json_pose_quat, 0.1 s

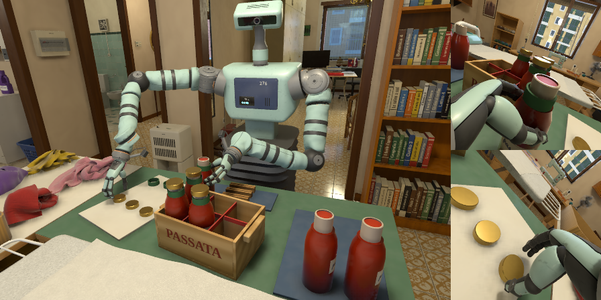R 550 -384 43, 0 0 -100, 100 -3 0, 54, tips 13 6 104, 18 72 105, 3 73 105. L 482 -56 127, 56 -71 -43, -79 -62 0, 59, tips 13 -4 105, 18 -74 105, 4 -77 105. Base. Camera 1214 334 534, -86 -37 -36, -38 92 -3
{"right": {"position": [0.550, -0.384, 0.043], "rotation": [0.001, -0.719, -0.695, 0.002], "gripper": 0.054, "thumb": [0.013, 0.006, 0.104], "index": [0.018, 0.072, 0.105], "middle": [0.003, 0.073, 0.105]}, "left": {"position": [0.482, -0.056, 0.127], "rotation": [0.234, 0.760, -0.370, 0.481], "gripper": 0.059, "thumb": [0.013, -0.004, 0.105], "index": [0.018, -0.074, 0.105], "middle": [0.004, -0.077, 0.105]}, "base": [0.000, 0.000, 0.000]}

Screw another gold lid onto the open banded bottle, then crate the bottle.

{"right": {"position": [0.550, -0.383, 0.022], "rotation": [0.001, -0.719, -0.695, 0.001]}, "left": {"position": [0.482, -0.056, 0.128], "gripper": 0.043, "thumb": [0.017, -0.041, 0.098], "index": [0.017, -0.050, 0.102], "middle": [0.005, -0.064, 0.104]}}
